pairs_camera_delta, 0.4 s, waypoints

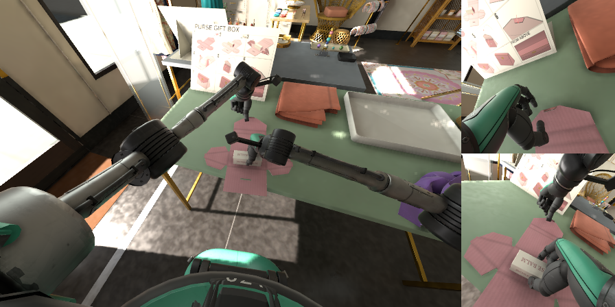R 64 12 544, -20 57 80, 13 -79 60, 19, tips 15 23 124, 15 68 126, 7 45 63, -10 42 56, -22 42 51. L 59 -153 661, 5 75 66, 14 65 -75, 18, tips 17 -24 106, 17 -69 108, 6 -44 75, -10 -40 66, -21 -39 59. Base. Camera 1269, -2 -61 -80

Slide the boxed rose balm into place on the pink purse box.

R: position x=+0 y=+0 z=+0 rotation rx=+0.1 ry=+0.5 rz=+0.7 grip=+11 thumb thumb_x=+0 thumb_y=-10 thumb_z=+2 index index_x=-1 index_y=+19 index_z=+2 middle middle_x=+0 middle_y=-1 middle_z=+5 ring ring_x=+0 ring_y=-1 ring_z=+1 little little_x=+1 little_y=-2 little_z=+1 | L: rotation rx=-0.1 ry=+0.2 rz=+0.3 grip=-1 thumb thumb_x=+0 thumb_y=+0 thumb_z=+1 index index_x=+0 index_y=+0 index_z=+0 middle middle_x=+0 middle_y=+0 middle_z=+0 little little_x=+1 little_y=+0 little_z=+0 | base forward=+0 left=-1 turn_left=+0.1
